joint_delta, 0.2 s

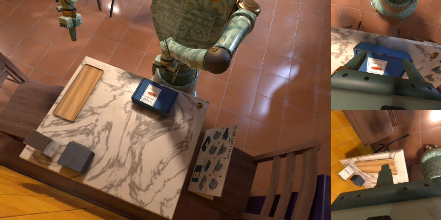R joints -52 62 49 111 103 -68 -76, 343 -526 897, 43 17 -89, -90 4 -43, 0. L joints 106 0 -124 121 93 -71 146, 309 1 869, 13 1 -99, -3 100 0, 101. Torso joints 327. Base. Camera 899 204 1857, -39 -10 -92, -43 90 8

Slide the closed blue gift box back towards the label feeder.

R500499501501499500501500 L500500500501498500501500 B501499500
